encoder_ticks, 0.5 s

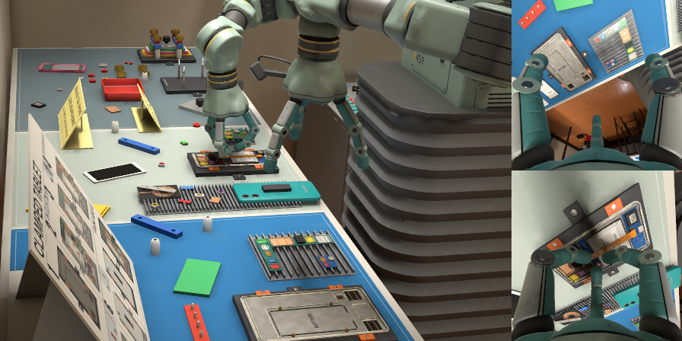R joints 77 44 -90 109 -129 107 91, 429 -207 32, -14 0 -99, -51 86 7, 18, tips 0 -17 133, 15 9 133, -15 8 133. L joints 114 55 -102 120 -110 109 -61, 409 262 221, 0 0 -100, 0 -100 0, 142, tips 0 82 147, 71 -41 147, -71 -41 147. Torso joints 359. Base. Camera 786 1410 696, -23 -89 -39, -97 22 6
2926,2544,1023,3289,585,3262,3079,18,0,-17,133,15,9,133,-15,8,133,3341,2673,890,3417,797,3293,1351,142,0,82,147,71,-41,147,-71,-41,147,359,0,0,2048

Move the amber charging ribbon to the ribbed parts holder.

2909,2540,1019,3280,575,3248,3081,16,0,-15,133,13,8,133,-13,7,133,3341,2673,890,3418,797,3293,1352,142,0,82,147,71,-41,147,-71,-41,147,359,0,0,2048
